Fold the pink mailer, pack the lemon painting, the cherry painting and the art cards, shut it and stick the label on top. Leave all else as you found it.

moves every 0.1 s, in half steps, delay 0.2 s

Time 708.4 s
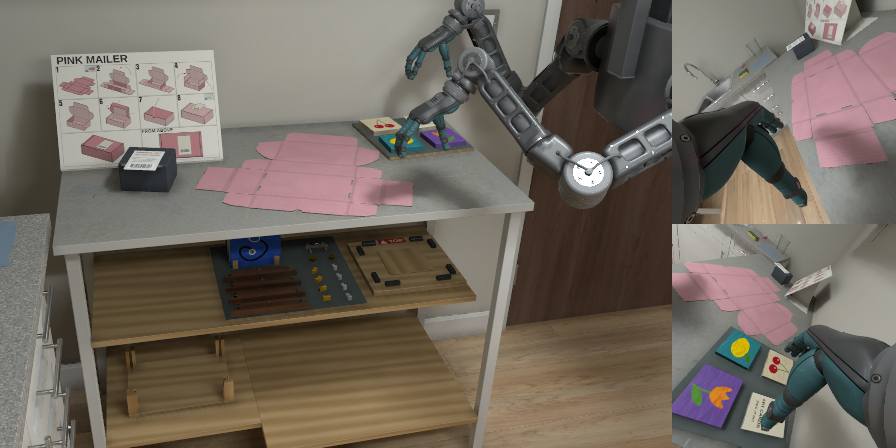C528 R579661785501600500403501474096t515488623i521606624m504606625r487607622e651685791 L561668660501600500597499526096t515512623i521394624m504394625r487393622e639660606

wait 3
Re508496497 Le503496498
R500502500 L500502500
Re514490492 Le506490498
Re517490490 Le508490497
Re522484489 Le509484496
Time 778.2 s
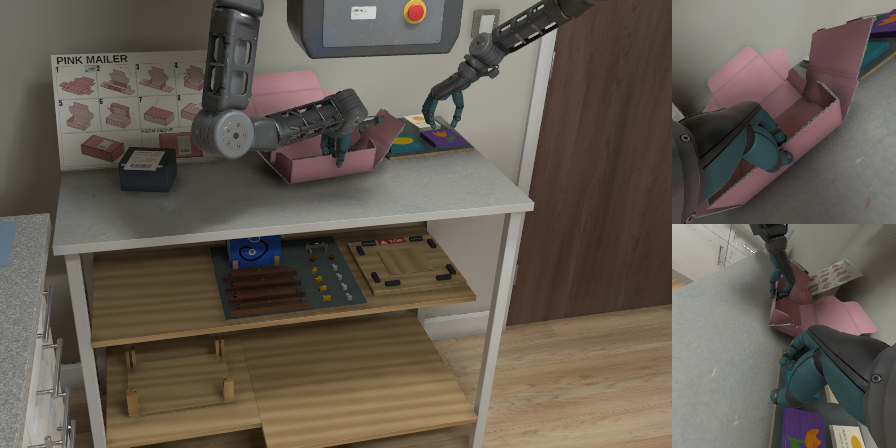C528 R581678738500600501401500489040t515519624i521574625m505574625r488575622e657575698 L510694705499600505527505404000t516462624i520449625m505450625r488452620e452644616

R467492579501510514500 L469498600
R467496579501510514500 L470500597
R467498579500512517500e475536533 L474498596500502500500t501471486m500506497r500502499e487502584
R467502579500510517500e472536536 L474500593e475496591
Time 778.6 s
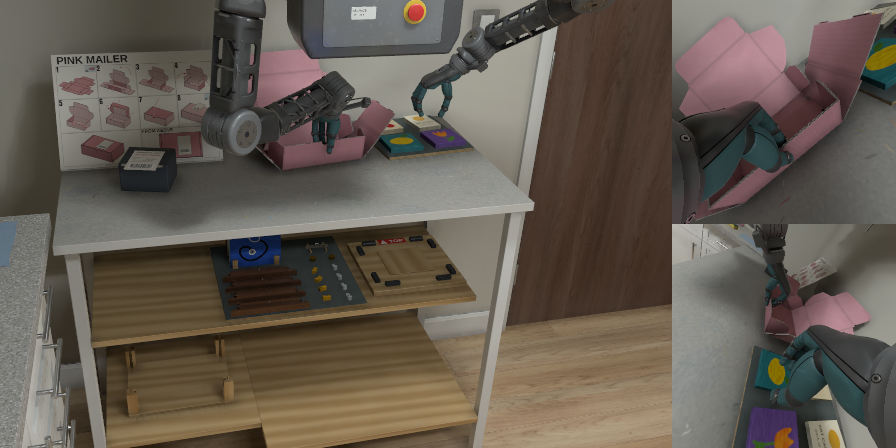C528 R574677754491600501400491497040t515519624i521574625m505574625r488575622e653583704 L504694725500600500527500404000t516462624i520449625m504450625r488452622e454646631

R467506579501510519500 L471498591e482494583
R467510579501510519500 L473500587e498492568
R468512578501510522500 L477498584e506492562
R467512579501508522500 L476498582e505488561
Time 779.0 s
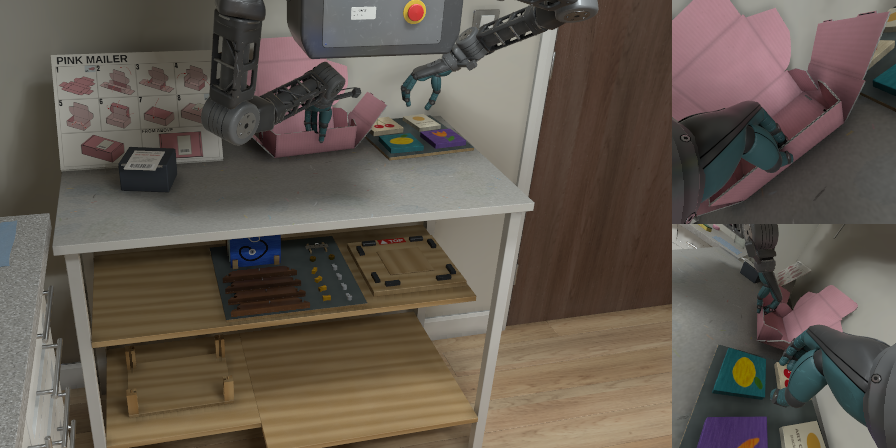C528 R567677770479598502402479504040t515519624i521574625m505574625r488575622e647591711 L499694744500600500526500403000t515462624i520449625m504450625r487452621e451646648

R467514579502508523500 L478498578
R468514581502508523500 L477498574
R475512561501506519500 L483498555
R487506530500504510500 L491498529i499516492r501504498
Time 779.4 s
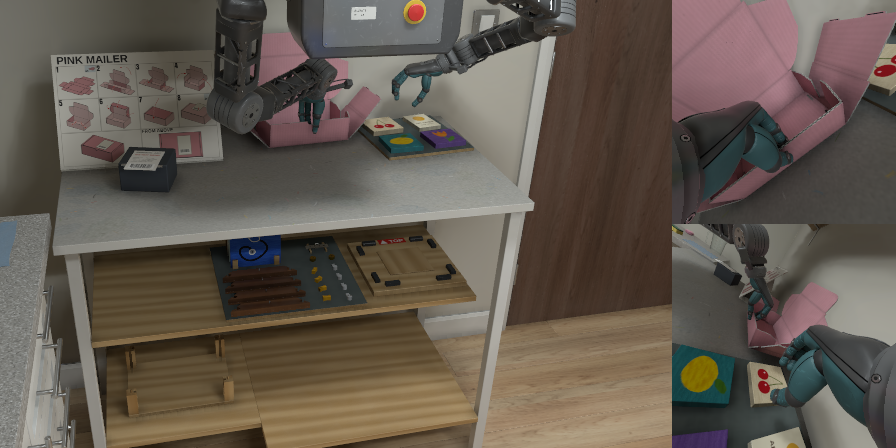C528 R559680786464593504407463509040t515519624i521574625m505574625r488575622e636603718 L494694760500600499526499403000t515462624i520450625m504450625r487451622e453643660

hold
L499496506503500500500
R500498503
R492504503
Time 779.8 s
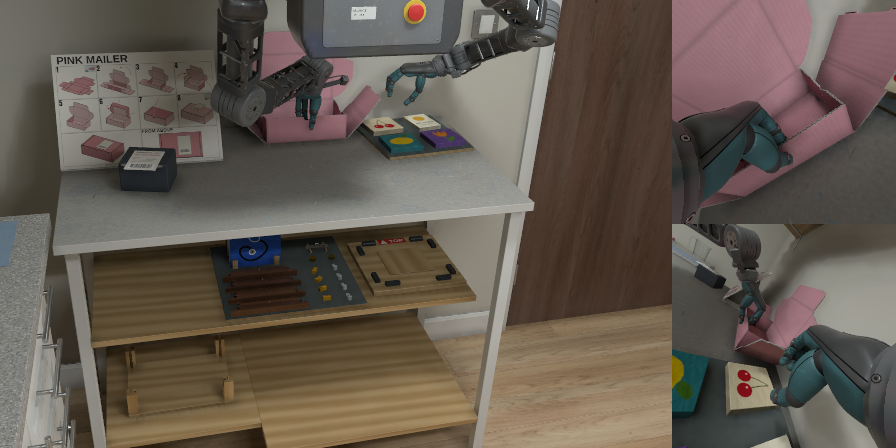C528 R557681791458590505410457512040t515519624i521574625m505574625r488575622e632606719 L493695764500600499525499403000t514463624i520451624m504450625r487450622e453642662

R460522502
R427534499t500498500i500502500m499503500r500502500
R420516497501494502500
R436484498502490503500t500498500i500502500 Li499514493r501505498
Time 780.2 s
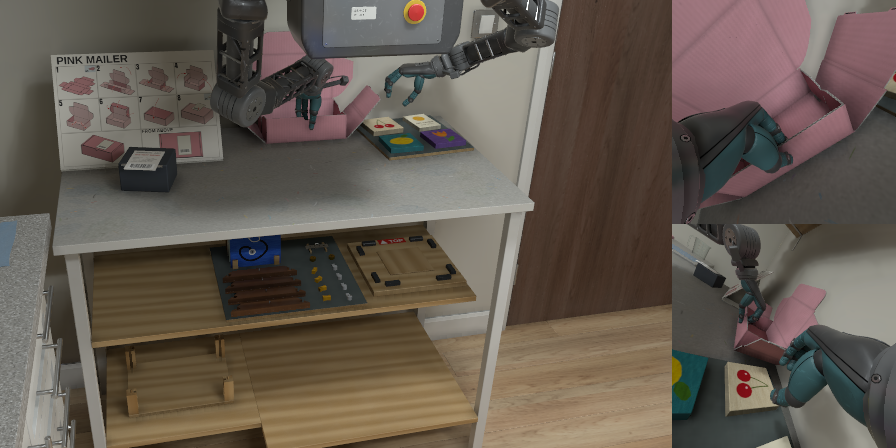C528 R552684791458591505410458512040t515519624i521574625m504574625r488575622e628609720 L493695764500600499525499403000t514463624i520451624m504450625r487450622e453642662

R440466497502482509500
R434468492501476512500
R427476492501474514500m501501501
R427484492500474513500m501502501
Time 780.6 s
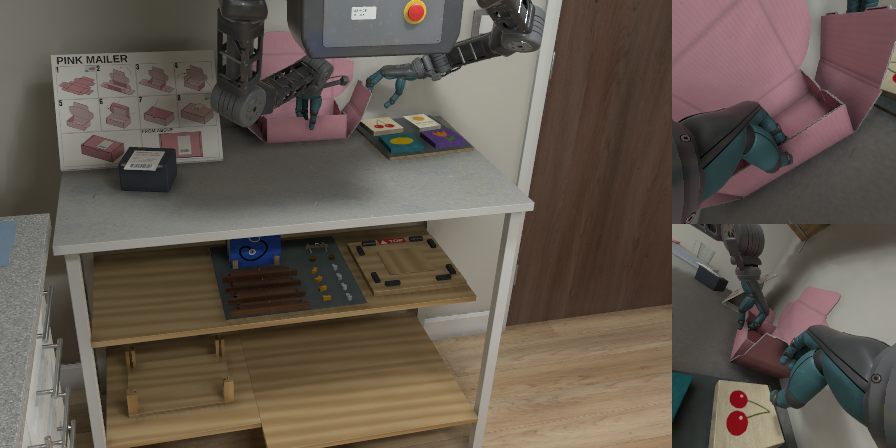C528 R539681790454589502411454504044t515517624i521576625m503576625r488577622e621611724 L493695765500600499525499403000t515463624i521451624m504450625r487450622e453642662

R427496492500474513500e427512532
R432502493500476513500
R443512490499488508500
R452518488499498506500
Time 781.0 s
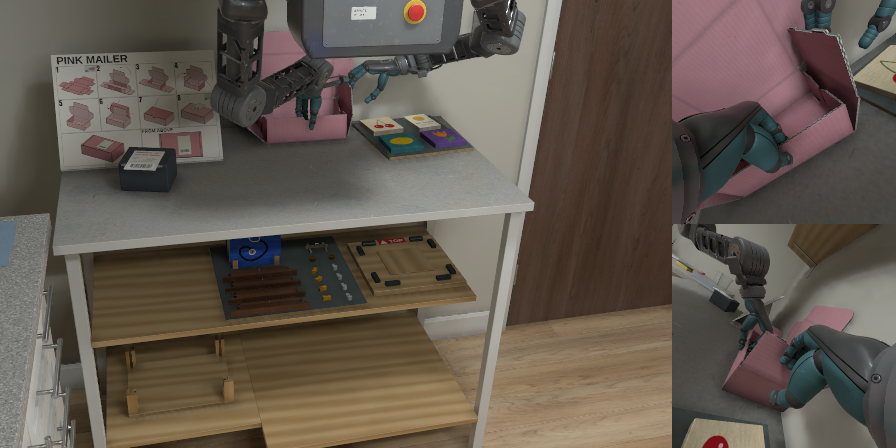C528 R524679788446584492417446488045t515517624i521577625m504577626r488577622e607614729 L493695765500600499525499403000t515463624i521451624m504450625r487450622e453642662

R458526491500504497500
R458530491501504492500m500499499 Lm501505498r501506497
R465534496503504483500i500503501
R474538502505506476500t500501500i500501501r500499500
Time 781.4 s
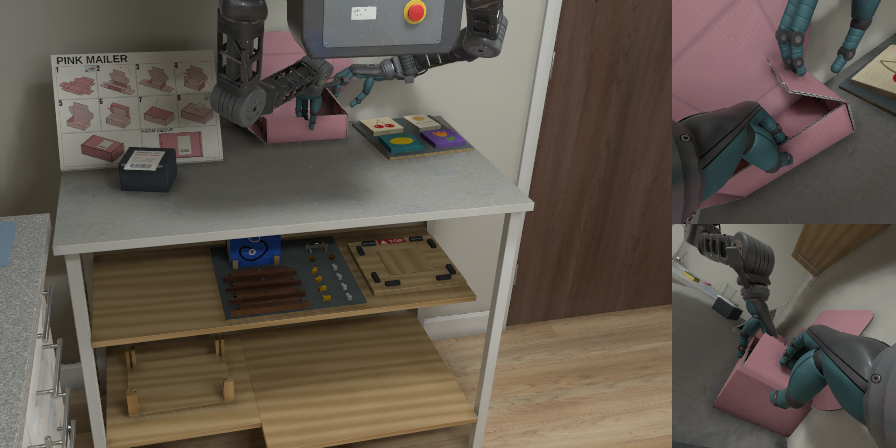C528 R514683785445583491418444487044t515517624i521575625m504578626r488577622e601617729 L493695764500600499525499403000t515463624i521451624m504450625r487450622e453642662

R483538507506506468500t501506500i500498500m500498500
R490536510505504464500t501508499i500495499r500494500e488474524
R495530514505504459500e484468529
R497526512505504459500e481466529
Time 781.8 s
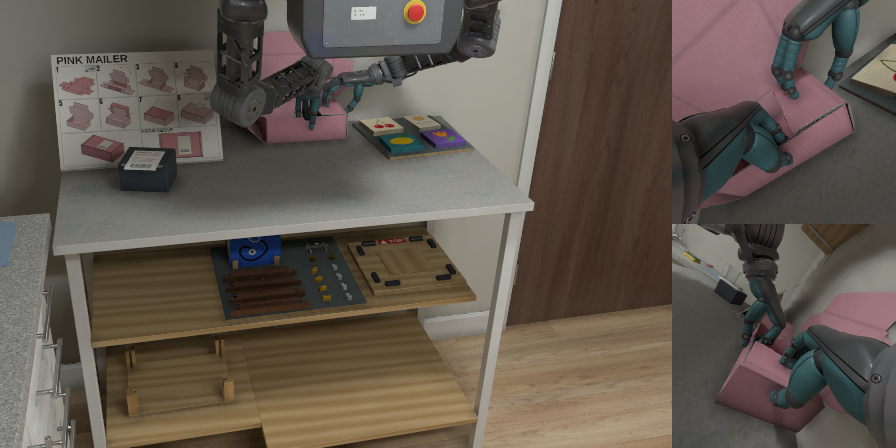C528 R510690785459591495410459488043t515518624i521575625m505577625r488576622e598614732 L493695764500600499525499403000t514463624i521451624m505450626r486451622e453642662

R494518512505502459500t500505500i500498500m499498500r500498499
R492516513506502461500i500498500m500498500r500497499
R493534515505502466500t500504500i500498500m500498500r500499500
R500550513504502475500t500506499i500497500m500498500
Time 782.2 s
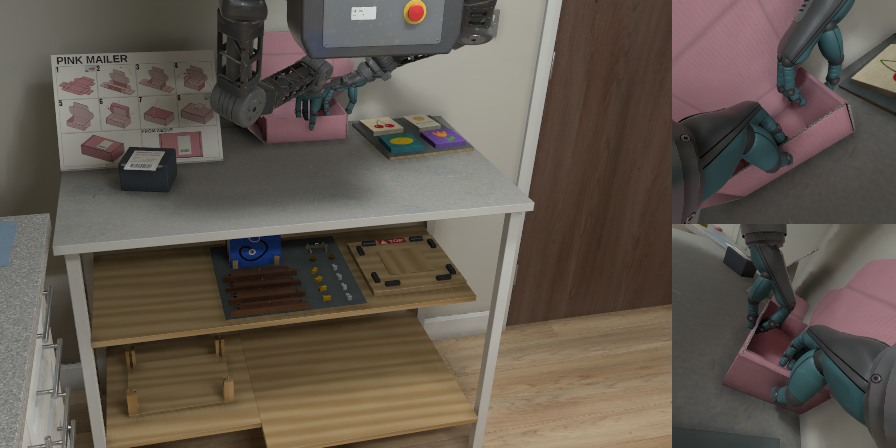C528 R510695787485599498402485488035t516523624i521572625m504574625r488573621e593608738 L493695764500600499525499403000t515463624i521451624m505450625r486451622e453642662

R500542507t500506499m500497500 Lt503470486i498513494m500505497r502507497
R504518505t500506499i500497500m500497500r500498500
R505500504t500507499i500496500m500497500r500497499
R505498504t500508498i500496499m500497499r500497499
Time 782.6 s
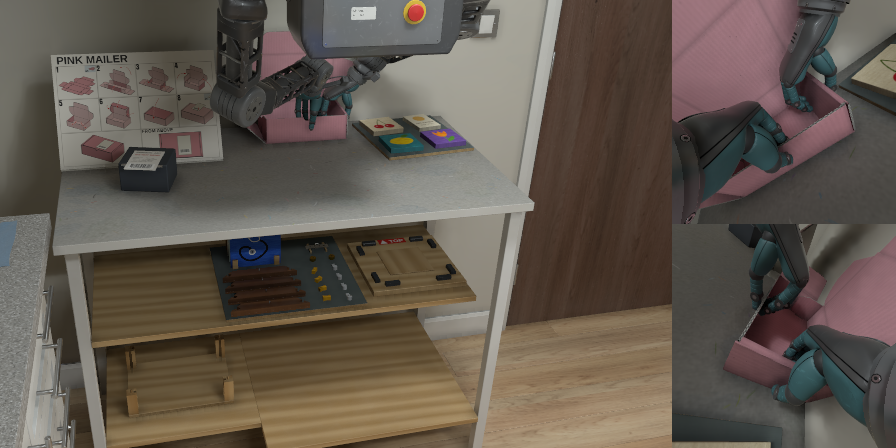C528 R510702789500600500401500489029t515526624i521569625m504572625r488573622e585609738 L493695764500600499525499403000t515463624i522451624m505450625r487451622e453642662

R505496504t501508498i500495499m500496499r500497499
R505496504t501508498i500494499m500495499r500497500
Rt501508498
R504496505t501509498i500494498m500496499r500497500
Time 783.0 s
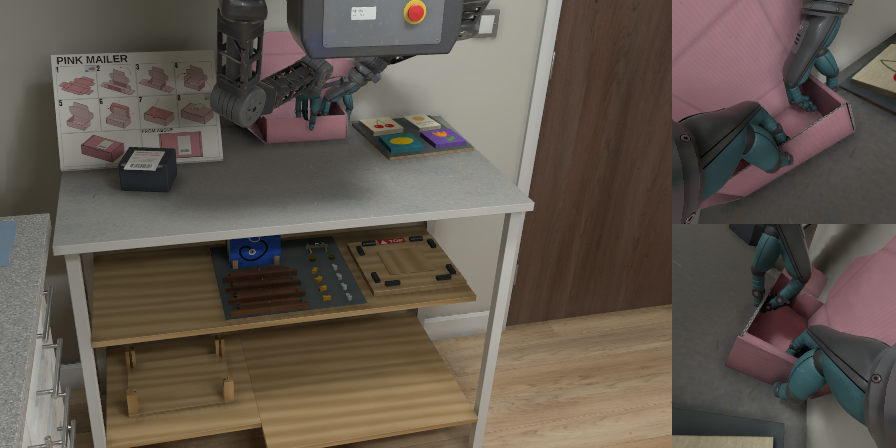C528 R511702789500600500401500489022t516531623i521566624m504569624r488570621e587608738 L493695764500600499525499403000t515463624i523451624m505450625r487451622e453642662

R504496505t501510498i500494498m500496499r500499500
R504496505t501511497i500494498m500496499r500498500
R501496502t500511497i499494499m500496499
Rt500511497i499493499m500496500r500498500 Lt503469486m500504498r502508496
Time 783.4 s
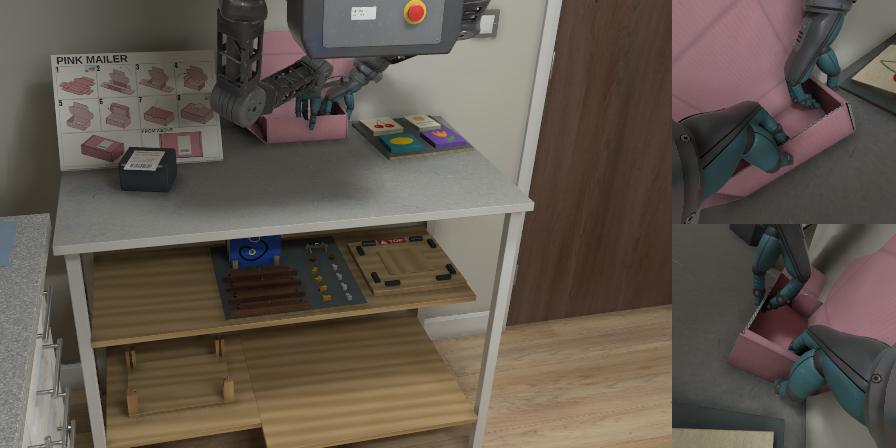C528 R512702789500600500401500489013t516535622i521561623m504565624r488568621e587608738 L493695764500600499525499403000t515463624i523451624m505450625r487451622e453642662

Rt500512496i499493498m500496499r500498500
Rt501514495i500493498m500496499r500498500
R497502502t501515494i500492497m500496499r500498500
R497506502t502516494r500498499
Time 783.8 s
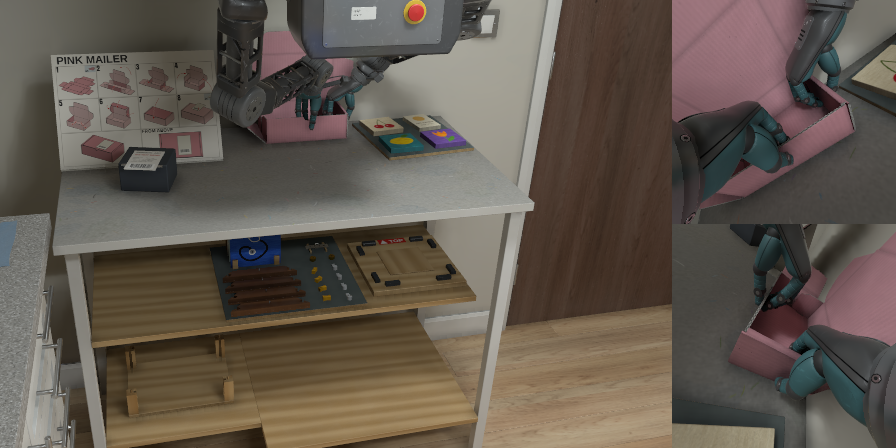C528 R513702789500600500401500489006t516538622i520557623m504561623r488565621e588608738 L493695765500600499525499403000t515463624i523451624m504450625r487451622e453642662

R497506502t502518493i500491497m500496499r500497499
Rt502519493m500496499
Rt502520492i500490497m500495499
Rt502521491i499489496m500494498
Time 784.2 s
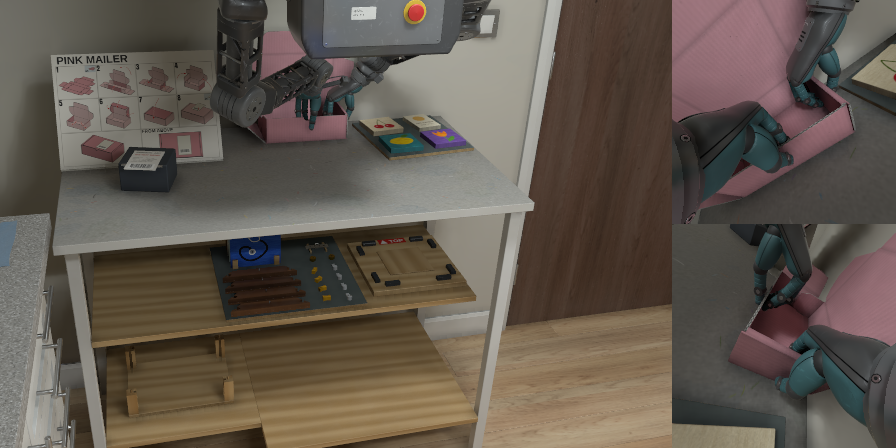C528 R513702789500600500401500488005t516538622i521557624m504560624r488563621e587609738 L493695765500600499525499403000t515464624i523451624m504450625r487451622e453642662

Rt502523490i499488496m500493498 Lt504471487
Rr500498500 Lt502485495i498506497m500502499r501504498
Rt501520492i500490496m500494498 Lt500501500i500499500m500499500r500499500
Rt501518493i500492497m501495498r500499500 Lt500502500i501497500m500497500r500497500
Rt501516494 Lt500503499i501495500m500495500r500496500
Rt500515495i499494498m500496499r500499500 Lt500506499i501489500m500488500r500487500
Rt500514495 Li500490501
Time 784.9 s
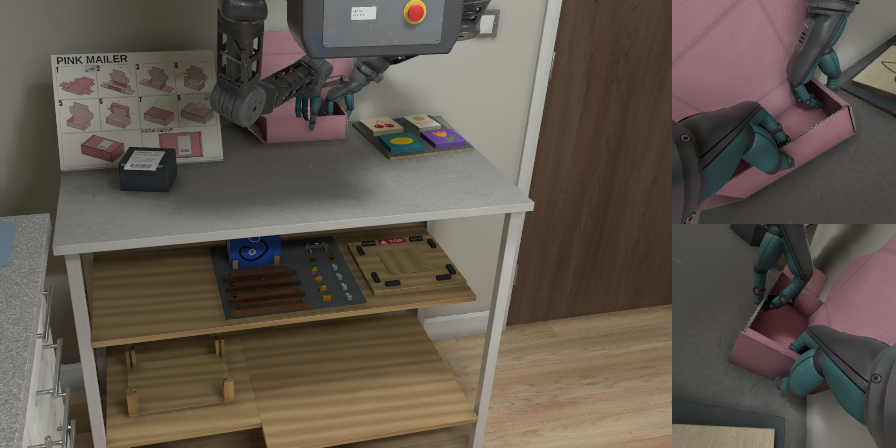C528 R512702789499600500401500488005t516538623i521556624m505559624r488563621e587609738 L493695765500600500525500403005t515468625i523449624m504448625r487449622e453642662

Li499492501r501492500
Rt500513495i499495498 Lt501502500i498495501m500496500r501495500
L499474498i498496500e490498503
Ri500495498 L500434497t501498500i498500500m500501500r500500499e469490515
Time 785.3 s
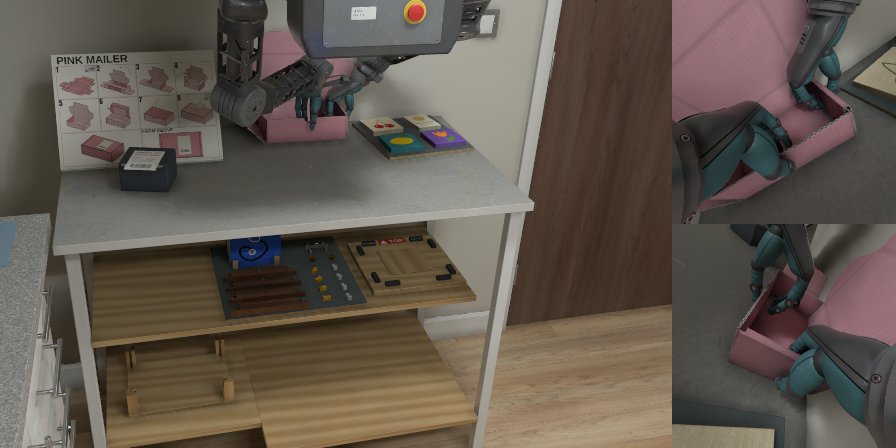C528 R512702789500600500401500488005t516538623i521557624m504559624r488563621e587609738 L493694765500600500525500403021t515474624i523438625m504438625r487438622e453642662

L502424499500510500500t500496500i499504500m500504500r500505500e460486520
Rt500512496r500498499 L504450502500524500500t500498500i500504500e461488514
L507478502500536500500i500504500m500504500r500504500
L508486504501538502500i500504500m500504500r500505500
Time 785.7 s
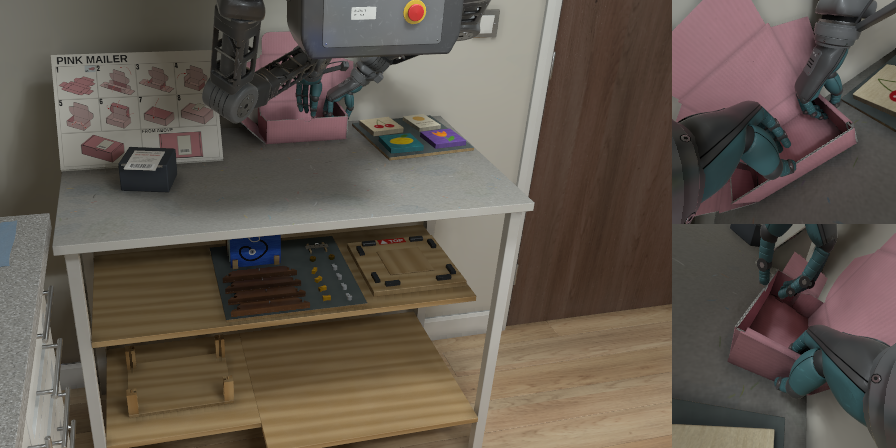C528 R512702789499600500401500488005t516538623i521557624m504559624r487562621e587609738 L493683765500600500519500402017t515472624i521440625m504440625r488440622e447640665

L509486506501538502500i500504500m500504500r500505500
L511488504500540500500i500505500m500505500r500505500
L512490506500540500500i500505500m500505500r500505500
L514494505500540500500i500505500m500505500
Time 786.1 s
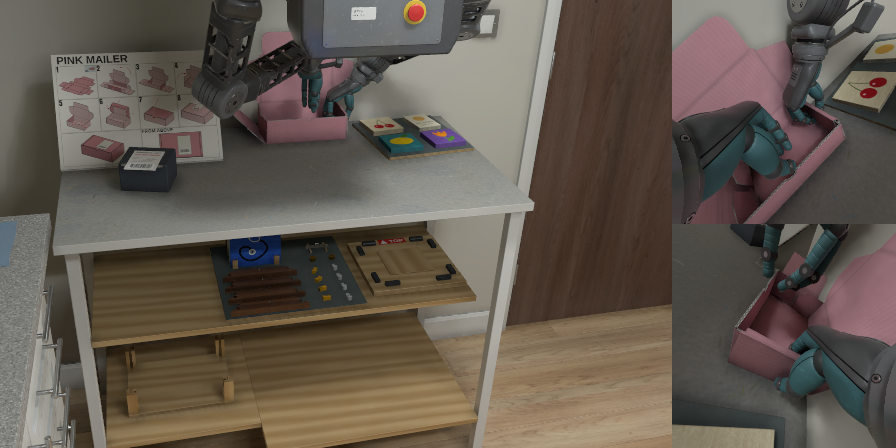C528 R512702789500600500401500488005t516537623i521556624m504559624r487562621e587609738 L495680766499600501492501400013t515473624i521445625m504445625r488446622e441638667

L515496507501538502500t500494499i500501499m500500499
L515498507501538502500t500488498i500504498m500501499
Rt499512496i500496499m501496498r500499500 L516498505500538500500t500494500i500501500m500501500
L515498507500540500500t500496501
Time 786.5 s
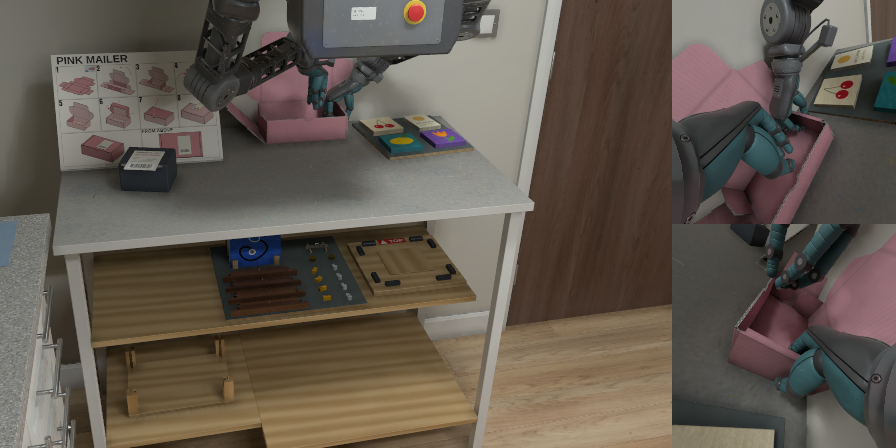C528 R512702789500600500401500488005t516537623i521556624m504559624r487562621e587609738 L499679767499600502465501406005t515468624i521449624m504448624r488449622e436635671

L515498507500540500500t500498501
L515498507500538500500t500496500
L516498505500538500500t500494500
L516498505501540502500t500495500
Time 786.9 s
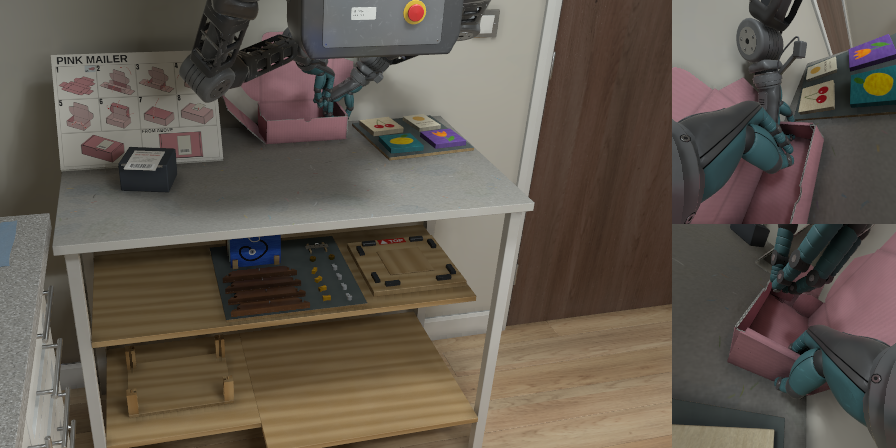C528 R512702789500600500401500488005t516537623i521557624m505559624r487562621e587609738 L502679768499600502441501419000t515463624i521450625m504449625r488449622e434631676

Ri499496499 L516498505501540502500t500495500
L515498507500538500500t500494498i500504499m500502500
L516500505500538500500t501488495i499508497m500503498
L516498505500540500500t500496499i499504499m500501500
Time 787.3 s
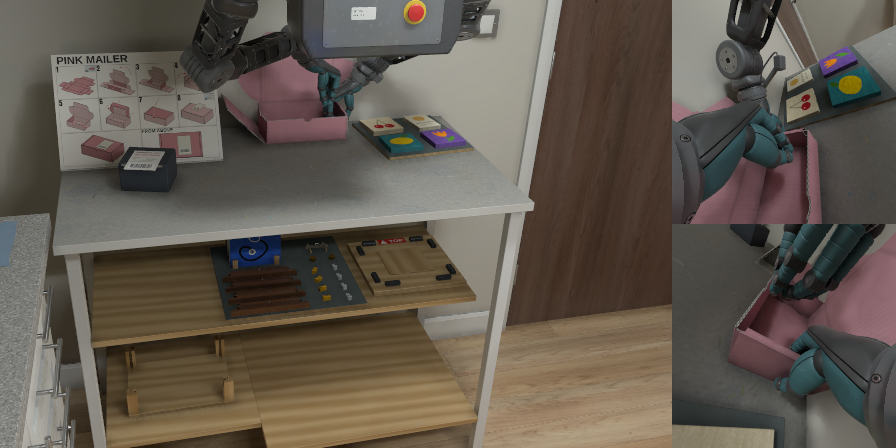C528 R512702789500600500401500488005t516537623i521557624m505559624r487562621e587609738 L505679769499600502421501438000t515459625i521448626m504450625r488449622e434627682

L515498507501540502500t501497499
L515498507501540502500t501497499
L516500505501538502500t501497499i500503499
L516498505500538500500
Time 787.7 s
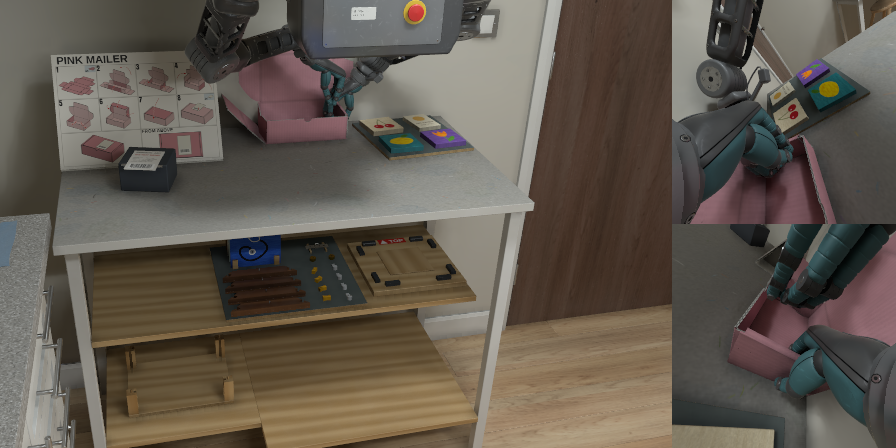C528 R512702789500600500401500488005t516537623i521557624m505559624r487562621e587609738 L508679770499600503407501462000t515459624i521449626m504450625r488449622e437624688

L515500507500538500500t501496499
L513502508501540502500i500502499
L514504509501540502500t501496499
L514506509501540502500
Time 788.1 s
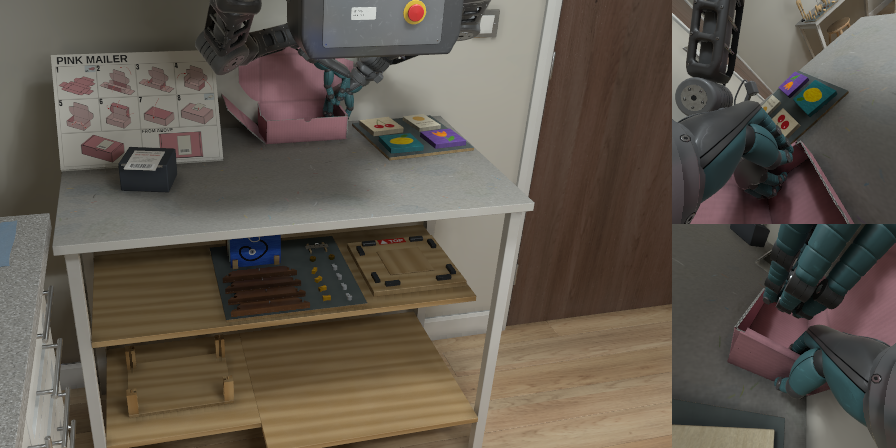C528 R512702789500600500401500488005t516537623i521557624m505559624r487562621e587609738 L511679771500600503401501489000t514460625i521450625m504450625r488449622e443620694

L513514510501532502500t501497499i500499500
L512528509500520503500
L508534507498510501500
Rt499511496r501498499 L502532503500504500500e520490510
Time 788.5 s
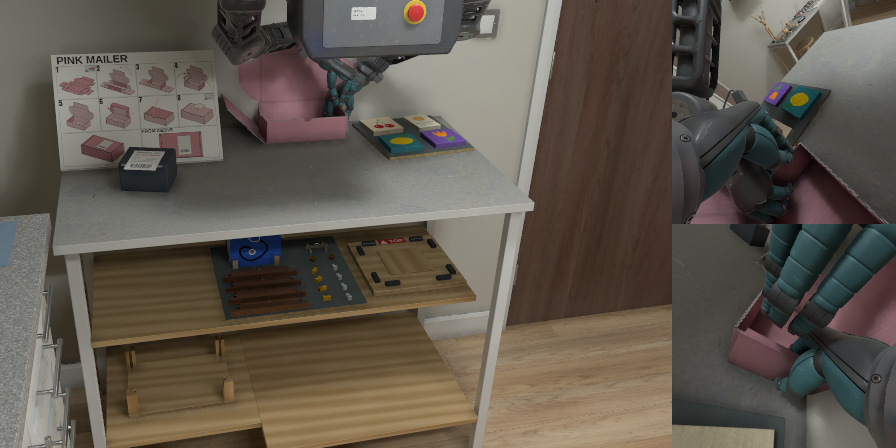C528 R512702789500600500401500488005t516537623i521557624m505559624r487562621e587609738 L514682773500600504401500511000t514461625i521451625m504450625r488449622e452616700

L496528501e505492506
L493526500t501496498e502494503
L493524498e504500502
Lt500494498i501500500
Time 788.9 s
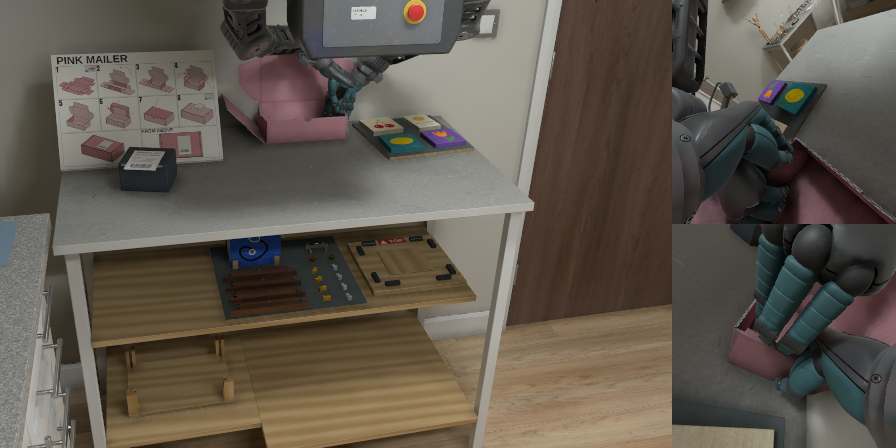C528 R512702789500600500401500488005t516537623i521557624m505559624r488562621e587609738 L515686774501600504401501513000t514461625i521451625m505454623r488449622e454614701

Lt500494498
hold
Li500499500
Rm500495497
hold
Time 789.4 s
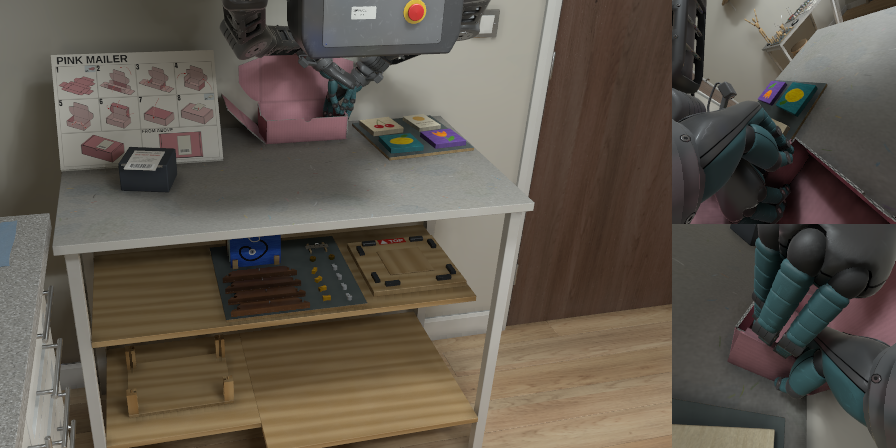C528 R512702789500600500401500488005t516537623i521557625m505559624r488562621e587609738 L515687774502600505401501513000t514461624i521452625m505455622r488450621e454614701

L492520499
L492524499
L490528497
L491528494i500498500
Lt500494498
R500502500500500500500
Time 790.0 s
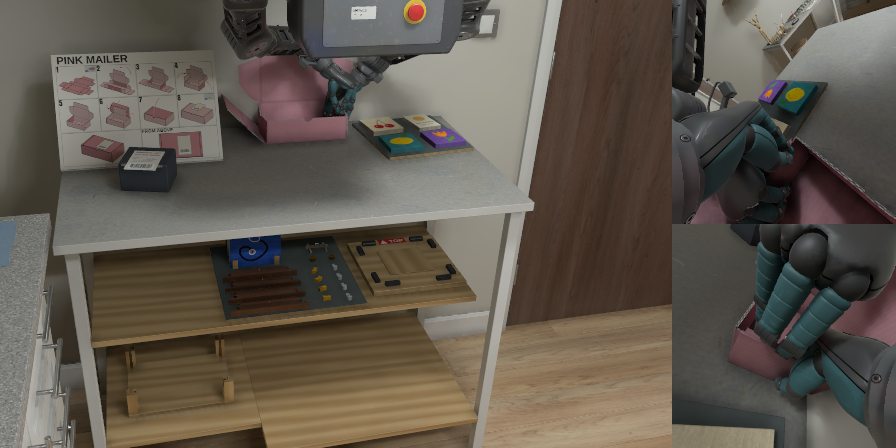C528 R512702789500600500401500488005t516537623i521557625m505559624r488562621e586609738 L515687774502600505401501513000t514462624i521453625m505456621r488451620e454614701

hold
hold
Rt500514495i500494498m500494497 L491492492e485494503
Rt502524489i499488495m500491495r500497499 L493462483t500495498i501495501
Rt502527488i499487494m500490495r500496499 L496458451t500501500i501491502m499491503r499494501
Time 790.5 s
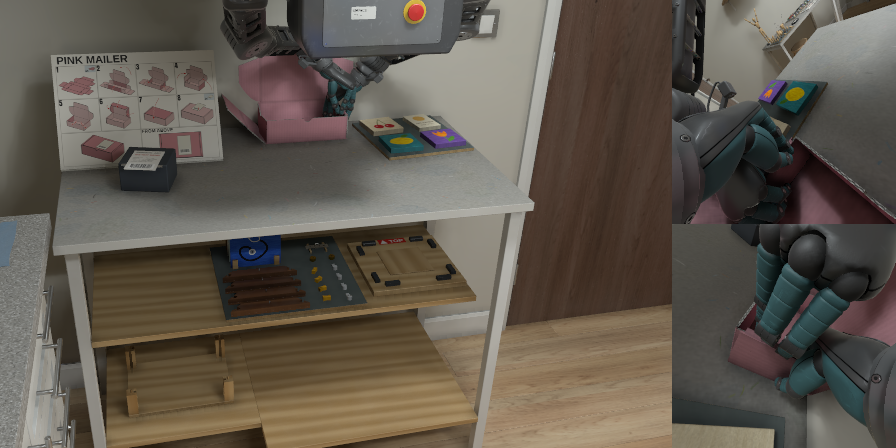C528 R512702789500600500401500488005t516538623i521557625m505559624r488562621e586609738 L515687774502600506401501513000t514462624i521453625m505456621r488451620e453614701

R500502497t502527487i499486494m500489495 L498474417t500513500i502482502m499483501r500489500
R507504472r500496498 L492496389t500521501i502477502m500479501r500478500
R516504444500498500500r500495498e563488498 L493498386i500480500m500486499r501483500
R527504418t503526488 L494500388i499486499m500489500r500488500
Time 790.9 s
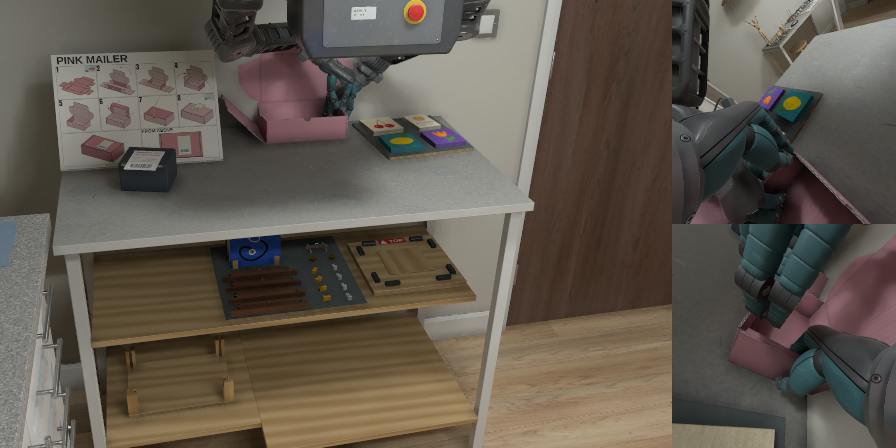C528 R512702789500600500401500488004t515539623i520556624m504559624r488562621e588609738 L514681763500600504401499512011t514467624i522442627m504441626r487442622e438618693

R527504408499498498500i500485494r500497499 L495500389t501503500i498494499r500495500e434514442
R526506401500496500500 L495500389i499498499
R528506397 L495500389
R530506393499496498500i500483492r500500501e563478488 L495502389
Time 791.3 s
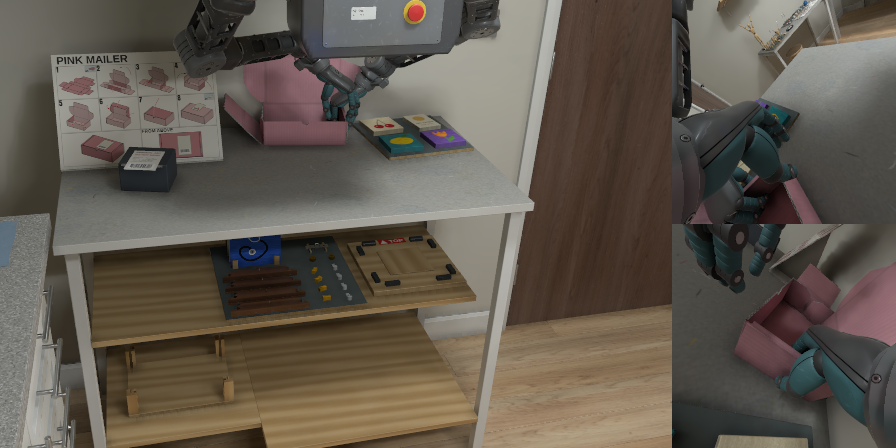C528 R517702773500600500401500486003t517540623i520558625m504558623r488558619e604605736 L512681740500600504401500512041t514481625i521425626m504427626r487426622e424622681

R531506390499496498500e553478491 L495500389t500499500i500501500
R530506393499494498500e546480488 L494500390
R530508393t500524489r500499500e542484486 L495500389
R530508399497496500500e537488485 L494500390498500497500
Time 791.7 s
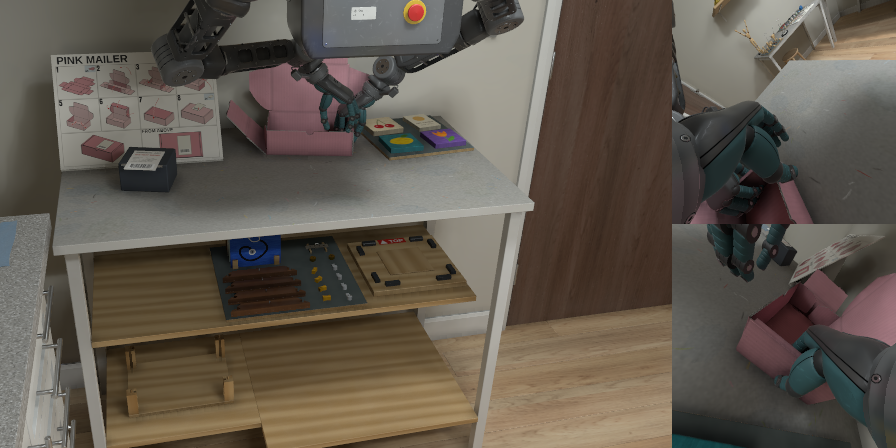C528 R522702753500600501401500484003t517540623i520558625m504557623r488558620e615601734 L511680718500600504401500512041t515481625i521425626m504426626r487425622e414623669

R528508403497496500500 L486500391498500494500
R527508408499496498500 L472500394497498492500
R522508419499496498500 L455500399497498490500
R515508447t499524489r500499500 L437498412497498490500
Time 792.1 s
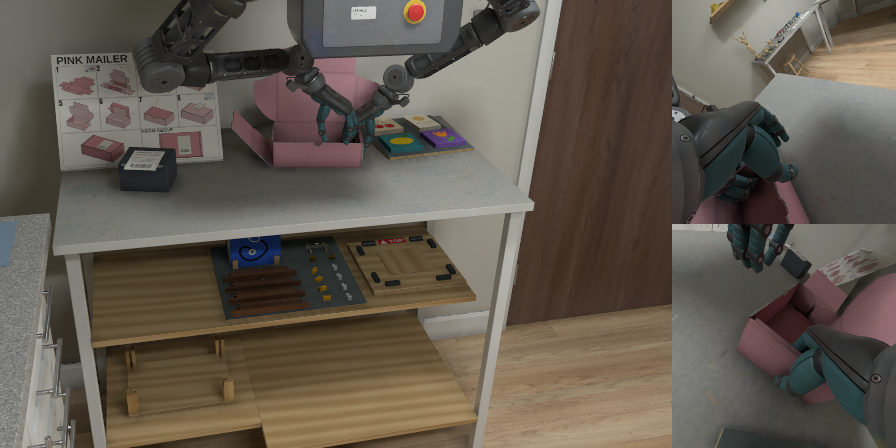C528 R527702734499600500402499481003t517540623i520558624m504557623r488557620e623599731 L509680696503600504401502512040t515481625i521426626m504426626r487425622e406621654

L420496425497498490500
L407494444497498490500
L398494459496498488500
L393494470499496488500
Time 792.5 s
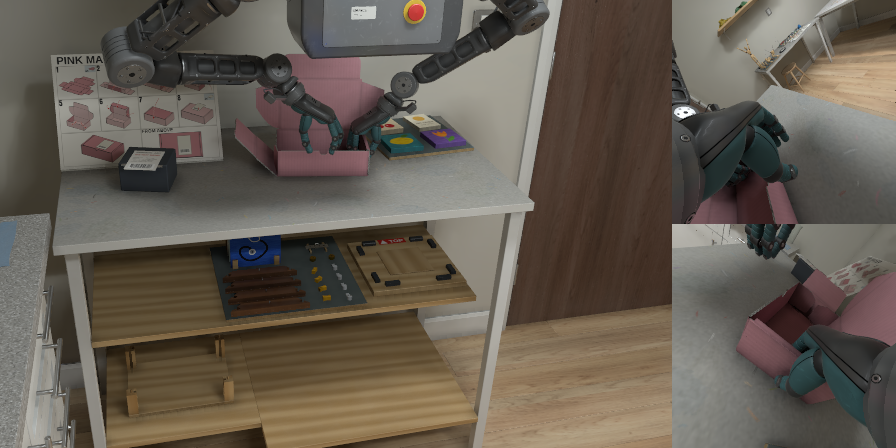C528 R529702726499600500402499480003t517540623i520558624m504557623r488557620e625600729 L496679680510599502401510510040t515481625i521426626m504426626r487425622e392607637

L391496474499496488500
Rt498524489r500498500 L391496474497498490500
L392494478497498490500
L391494481497498490500
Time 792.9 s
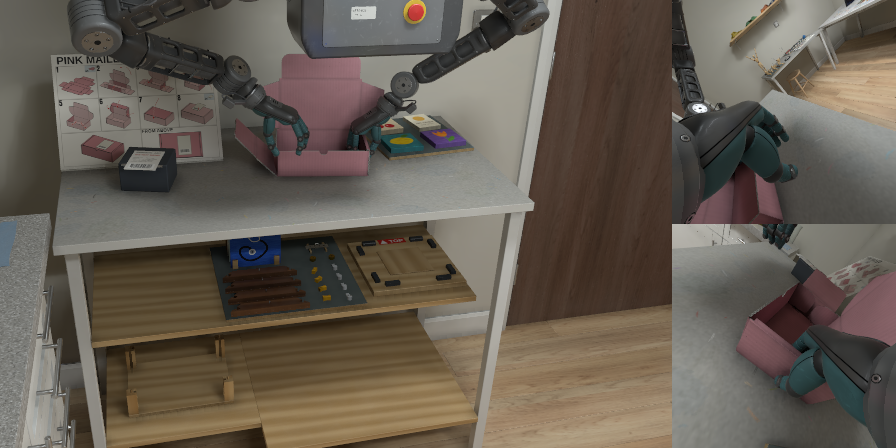C528 R529702726499600500402499480003t517540623i520558624m504557623r488557620e625600729 L475678673518598501402518507040t515481625i521426626m504426626r487425622e384587626

L393498490499498488500
Rr500497499 L396504514499498488500
L405508540499498488500
L420514567497498490500
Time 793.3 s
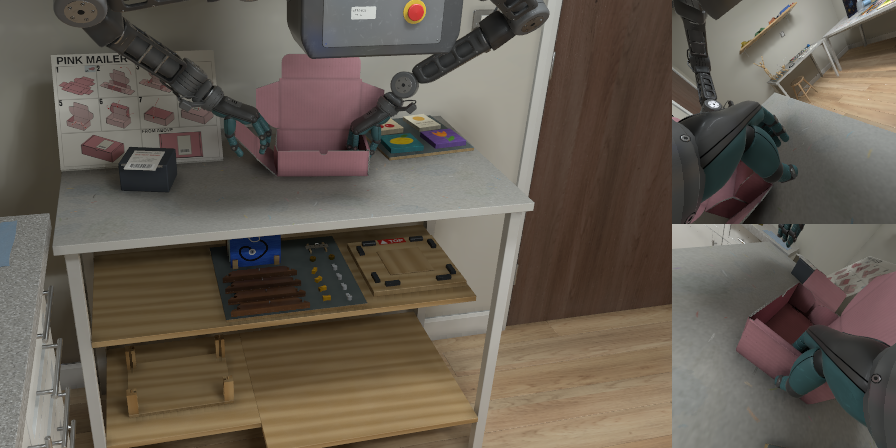C528 R529702726499600500402499480003t517540623i520558624m504557623r488556621e625600729 L454677670526597500404526506040t515481625i521426626m504426626r487425622e383575621

L435520580497496490500
L445524590497496490500
L451522586497498490500
Rt497524489i500483493r501497499 L470514560500498493500
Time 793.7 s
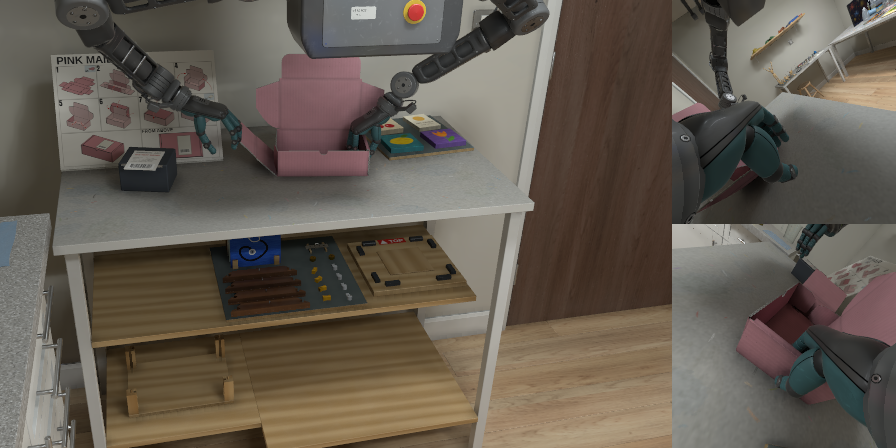C528 R529702726499600500402499480003t517539623i520558624m504557623r487556621e625600729 L439680684534594500406534503040t515481625i521426626m504426626r487425622e384584626

hold
hold
hold
hold
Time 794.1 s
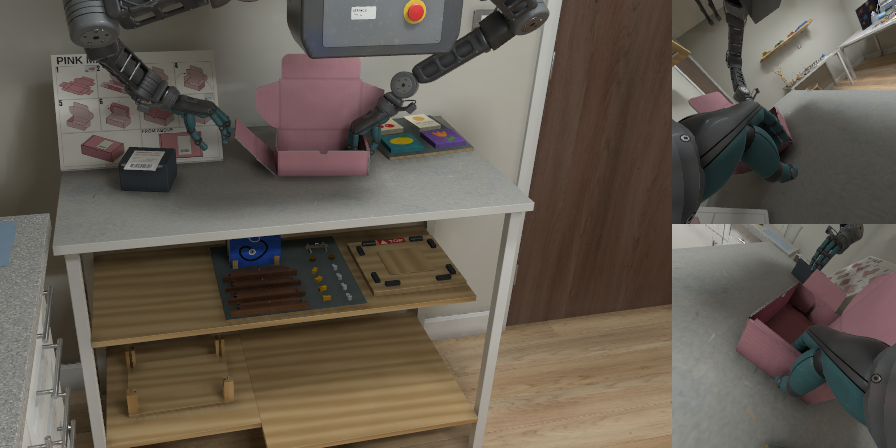C528 R529702726500600500402499480003t516539623i521558624m504557623r488556621e625600729 L433682694538593500407538502040t515481625i521426626m504426626r487425622e385590630

hold
hold
L499502498
hold
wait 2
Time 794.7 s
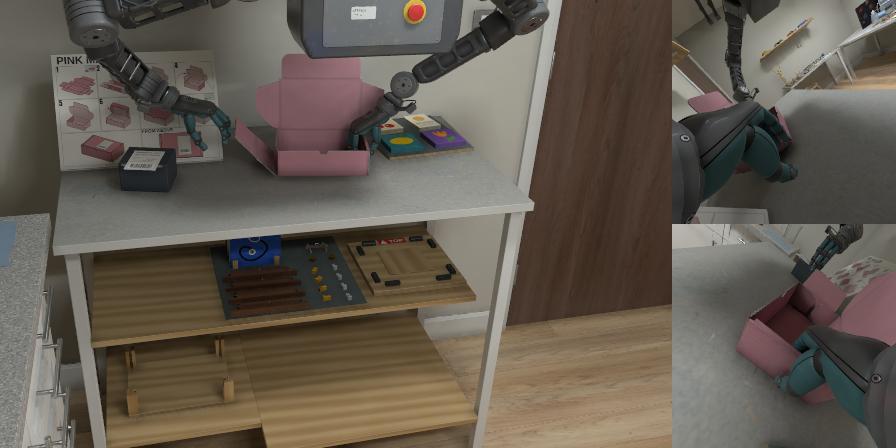C528 R529702726499600500402499480003t516539623i521558624m504557623r488556621e625600729 L433682693537593500407537502040t515481625i521426626m504426626r487425622e385590630

Rt496523489 L505510536500510500500e507528537
L510518577500518500500e519556573
L514522607500524500500
L516520595498522501500t500503500i500497500m500497500r500497500
L529500566499514498500
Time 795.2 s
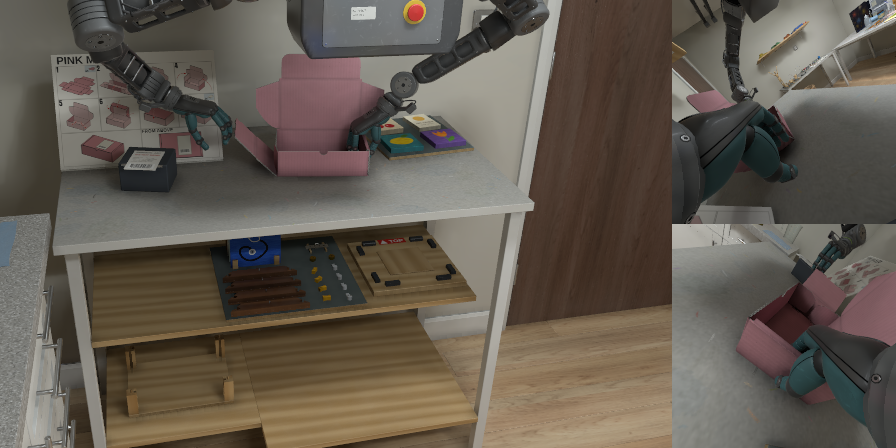C528 R529702725499600500402499480003t516539623i521558624m504557623r488556621e625600729 L435685703538593497408538509040t515481625i521426626m504426626r487425622e388599642

L545476534499504496500
L558464512497496490500
L570466508498494484500
L577476503499494481500e506510501
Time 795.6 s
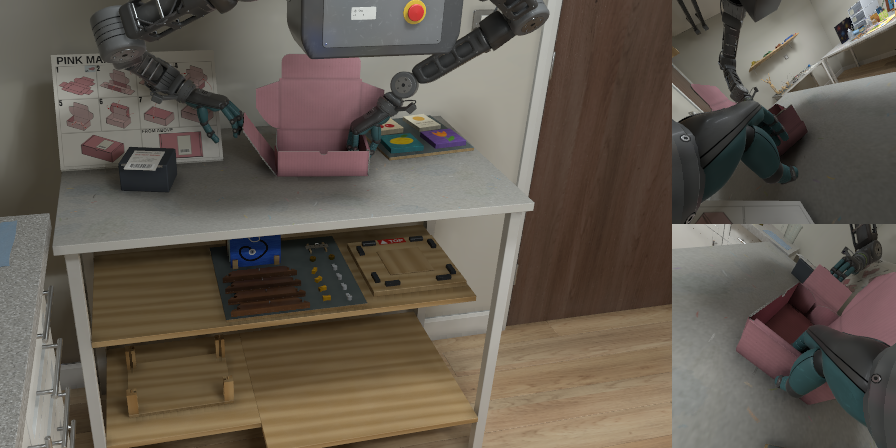C528 R529702725499600500402499480003t516539623i521558624m504557623r488556621e625600729 L441683714539592493410540516045t515483625i521423626m504423626r487423622e392604650

L580484503499494481500e509514506
L578496505497494482500
L575506504498492484500
Rt495523489m501492496r500496498 L563514501498490487500
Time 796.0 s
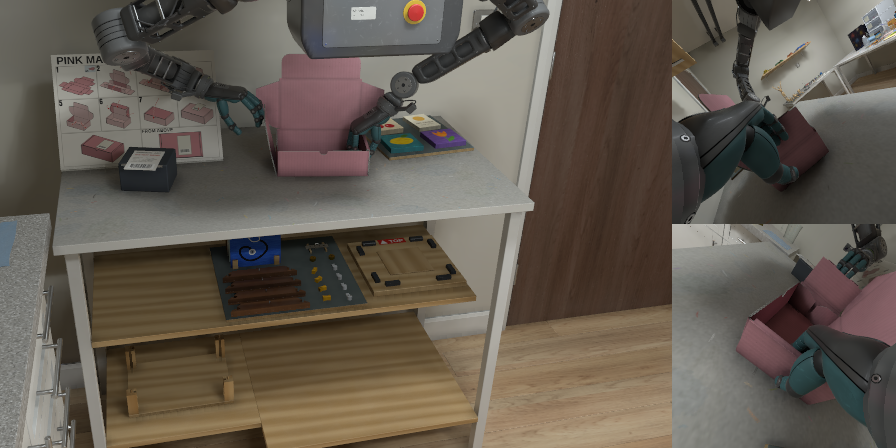C528 R529702725500600500402499480003t516539623i521558624m504557623r488556621e625600729 L457679716550586493414550512045t515483625i521423626m504423626r487423622e394607651

L552518499500486493500
L544524500500486500500m501499500
L543530498500486507500
L537536503501488514500
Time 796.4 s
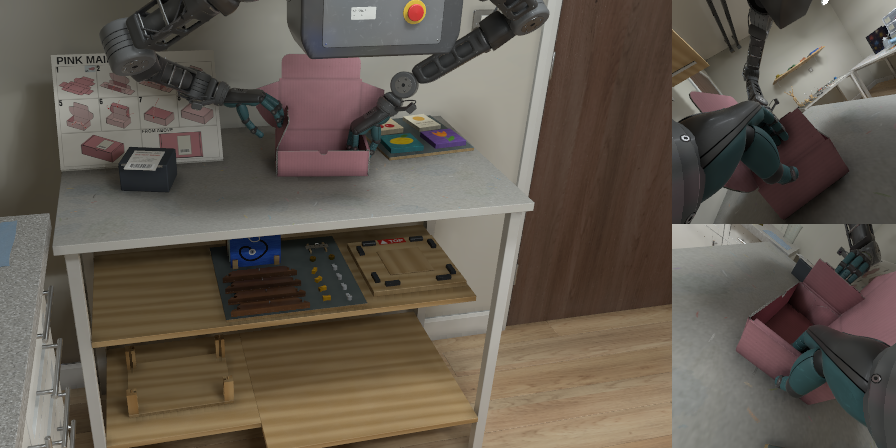C528 R529702725500600499402499480003t516539623i521558624m504557623r488555620e625600729 L469681716557582497418557505045t515483625i521423626m504424625r487423622e397612650

L526538505501488522500t500498499i500502499m500499500r500502500
L516538508500488530500t500498500e495488514
L506536505499488538500t500495500i500505500m499504501r500505500
L502530506498490541500t500501500m499501500
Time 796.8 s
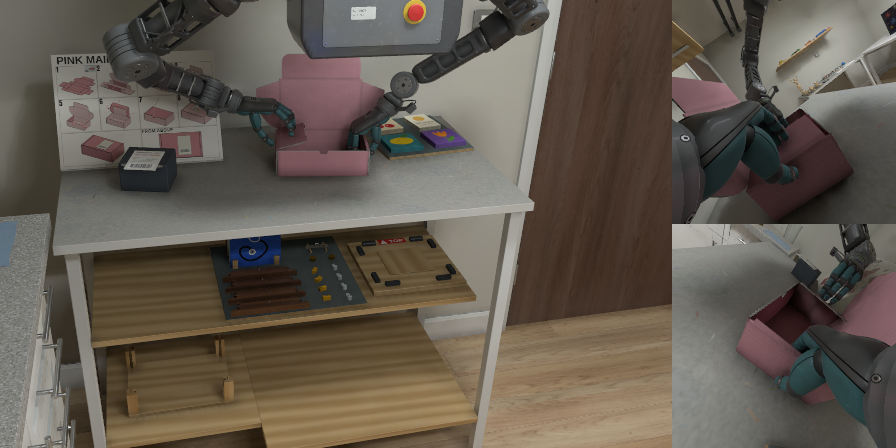C528 R529702725500600499402499480003t516539623i521558624m505557623r488555620e625600729 L475688717547588501412547498043t515482624i521424625m505424625r487423622e397613650

L501524504497492540500t501494499i500503500r500504500
L505516506497494540500
L509514506497496540500
L508532507497498532500t500495499i499503499m500502500r500503500
